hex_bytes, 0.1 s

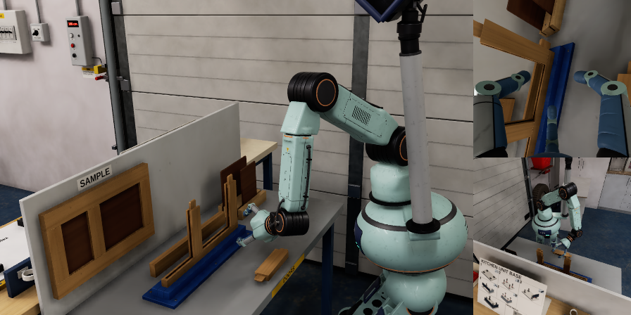R 14 737 1424, -42 46 78, 22 89 -41, 78, tips 0 -47 146, 40 24 146, -41 24 147. Base. Camera 839, -1 33 94, 100 4 0

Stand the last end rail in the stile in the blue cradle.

7F181A7DC7AB83B8D272D800800800800800800800800800800800800
